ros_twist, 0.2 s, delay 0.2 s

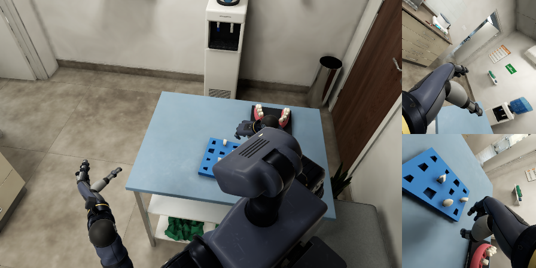R 445 -417 950, 11 -31 -94, 88 47 -5, 25, tips 15 19 124, 15 74 126, 6 44 74, -10 40 66, -21 39 60. L 510 217 1228, 58 -81 -5, -81 -58 5, 96, tips 15 12 123, 21 -106 124, 4 -106 125, -13 -107 122, -28 -104 102. Base. Camera -101 321 1997, 50 -43 -75, -64 -77 1

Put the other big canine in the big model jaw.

right_twist: {linear: {x: 0.003, y: 0.090, z: -0.030}, angular: {x: -0.04, y: -0.01, z: 0.14}}
right_gripper: {position: 0.025}
right_thumb: {thumb_x: 0.000, thumb_y: 0.000, thumb_z: 0.000}
right_index: {index_x: 0.000, index_y: 0.000, index_z: 0.000}
right_middle: {middle_x: 0.000, middle_y: 0.000, middle_z: 0.000}
right_ring: {ring_x: 0.000, ring_y: 0.000, ring_z: 0.000}
right_little: {little_x: 0.000, little_y: 0.000, little_z: 0.000}
left_twist: {linear: {x: 0.000, y: 0.000, z: 0.000}, angular: {x: 0.00, y: 0.00, z: 0.00}}
left_gripper: {position: 0.096}
left_thumb: {thumb_x: 0.000, thumb_y: 0.000, thumb_z: 0.000}
left_index: {index_x: 0.000, index_y: 0.000, index_z: 0.000}
left_middle: {middle_x: 0.000, middle_y: 0.000, middle_z: 0.000}
left_ring: {ring_x: 0.000, ring_y: 0.000, ring_z: 0.000}
left_little: {little_x: 0.000, little_y: 0.000, little_z: 0.000}
cmd_vel: {linear: {x: 0.000, y: 0.000}, angular: {z: 0.00}}
